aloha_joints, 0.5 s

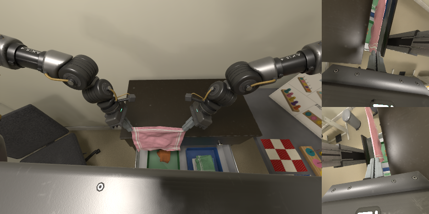R joints 100 32 -125 127 -32 7 -91, 347 -98 538, -27 48 -83, 96 6 -27, 2. L joints 100 37 -119 133 -46 4 -83, 333 151 541, -24 -36 -90, -96 -6 28, 2. Torso joints 931. Base. Camera 120 3 1051, 54 2 -84, 4 -100 0
[1.744, 0.651, -2.081, 2.319, -0.800, 0.076, -1.450, 0.02, 1.749, 0.557, -2.183, 2.217, -0.554, 0.120, -1.580, 0.01, 0.931, 0.000, 0.000, 0.000]

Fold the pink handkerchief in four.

[1.698, 0.640, -2.078, 2.156, -0.801, -0.116, -1.660, 0.00, 1.710, 0.523, -2.191, 2.032, -0.515, -0.007, -1.800, 0.00, 0.933, 0.000, 0.000, 0.000]
